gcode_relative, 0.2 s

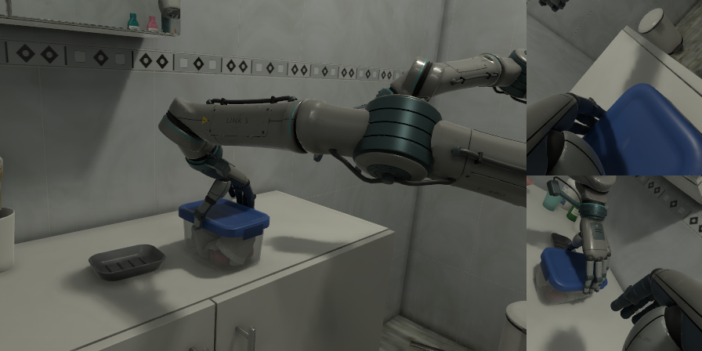R 519 106 996, 18 11 -98, 82 53 21, 70, tips 15 5 122, 21 90 123, 4 90 123, -13 91 120, -28 91 104. L 653 287 883, 18 -3 -98, 7 100 -2, 93, tips 13 19 117, 21 -113 114, 4 -111 120, -13 -113 115, -28 -102 98. Camera 107 865 1167, 60 -76 -24, -77 -63 6

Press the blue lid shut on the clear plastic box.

T1 G91 G1 X0.0 Y0.0 Z0.0 A0.0 B0.0 C0.0 S69.6
T2 G91 G1 X0.0 Y0.1 Z-1.9
